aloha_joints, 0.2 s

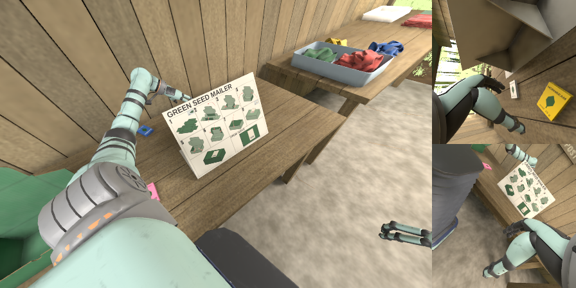R joints 32 76 -22 125 121 -77 -13, 384 -225 142, 0 0 -100, 17 99 0, 76, tips 13 -5 104, 17 84 105, 3 83 105. L joints 21 63 26 62 121 -101 -74, 484 615 147, 48 19 -86, -40 92 -2, 76, tips 13 5 105, 18 -84 105, 4 -83 105. Torso joints 222. Base. Head 40 44. Camera 132 54 561, 44 46 -77, 64 -77 -10
[0.370, 1.105, 0.449, 1.080, 2.107, -1.757, -1.284, 0.94, 0.013, 0.005, 0.105, 0.018, -0.084, 0.105, 0.004, -0.083, 0.105, 0.551, 1.320, -0.392, 2.174, 2.118, -1.346, -0.232, 0.94, 0.013, -0.005, 0.104, 0.017, 0.084, 0.105, 0.003, 0.083, 0.105, 0.222, 0.000, 0.000, 0.000, 0.699, 0.766]

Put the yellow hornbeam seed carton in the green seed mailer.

[0.401, 1.027, 0.437, 0.986, 2.002, -1.685, -1.432, 0.94, 0.013, 0.005, 0.105, 0.018, -0.083, 0.105, 0.004, -0.084, 0.105, 0.550, 1.320, -0.392, 2.175, 2.118, -1.346, -0.232, 0.94, 0.013, -0.005, 0.104, 0.017, 0.083, 0.105, 0.003, 0.083, 0.105, 0.222, 0.000, 0.000, -0.001, 0.698, 0.766]
